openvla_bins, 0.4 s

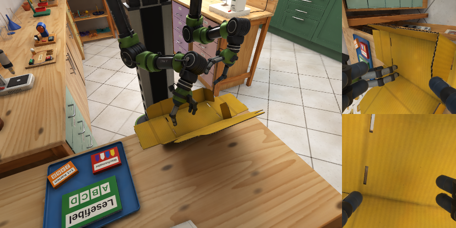R 56 12 801, 9 74 67, 74 -50 45, 85, tips 0 -52 145, 12 50 146, -12 51 146. L 190 -177 864, -66 74 13, 64 47 61, 70, tips 0 44 145, 12 -43 147, -12 -43 147. Base. Camera 1407, -5 -72 -69

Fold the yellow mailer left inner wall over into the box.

114 105 143 149 69 68 255 128 113 128 128 143 128 128 143 128 190 134 163 150 101 105 171 128 132 128 128 125 128 128 125 128 128 128 128
